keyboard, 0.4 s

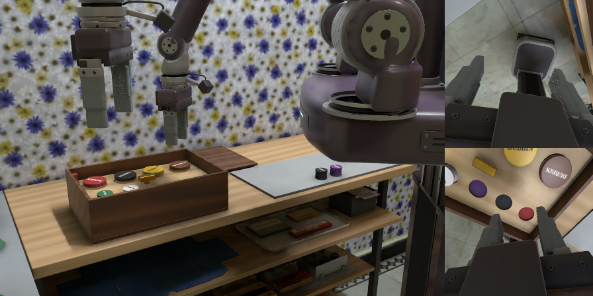R -116 299 1073, -1 100 0, 32 1 95, 49. L -170 145 669, 0 100 0, 14 0 99, 94. Camera 484, 0 29 96, 100 1 0

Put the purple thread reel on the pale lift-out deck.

R> d93 f10 w67 e21 x1
